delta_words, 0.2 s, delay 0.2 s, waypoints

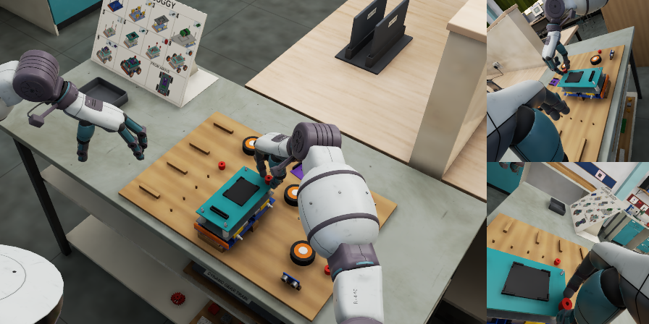R 59 1014 917, -4 100 5, -53 -6 85, 11, tips 22 36 153, 24 78 155, 9 56 87. L -316 920 908, 0 100 0, -99 0 -13, 113, tips 21 9 153, 34 -124 155, 9 -125 155. Base. Camera 1905, 0 72 69, 100 0 0

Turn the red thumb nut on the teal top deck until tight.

R right 0 close 11t486511500i514489499m500500499 L right 0 tipaway 0 open 1t500500500i500499500m500499500 B500500500
